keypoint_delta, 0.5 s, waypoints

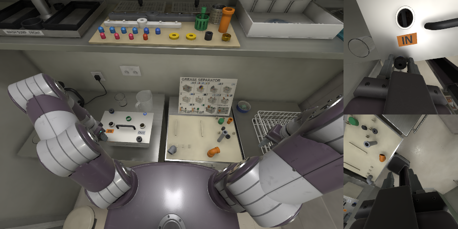R 404 545 194, 0 100 0, 69 0 -72, 42. L -406 720 322, -1 100 1, 91 1 -41, 41. Base. Camera 902, 0 83 56, 100 0 0

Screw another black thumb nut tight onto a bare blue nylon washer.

R500500500500500500500500500 L499499499492500565509501438 B500500500
